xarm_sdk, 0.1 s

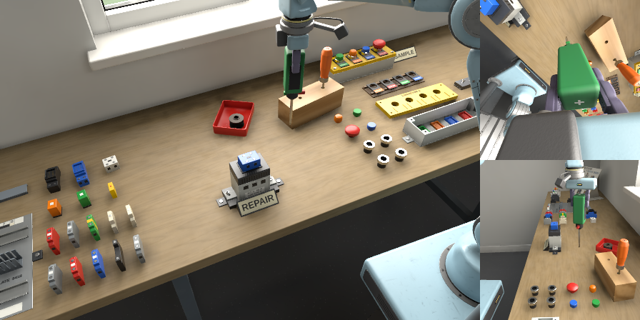R 512 252 267, -1 -1 -100, 96 -28 0, 41. Base. Camera -157 584 727, 68 -19 -71, -32 -95 -6
arm.set_servo_cartesian([511.9, 252.5, 267.0, -179.7, 0.7, 73.8])
arm.set_gripper_position(488)
base.move(0.0, 0.0, 0.0)

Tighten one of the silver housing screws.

arm.set_servo_cartesian([471.7, 285.4, 258.0, -179.7, 1.4, 64.3])
arm.set_gripper_position(377)
base.move(0.1, -0.1, 0.0)
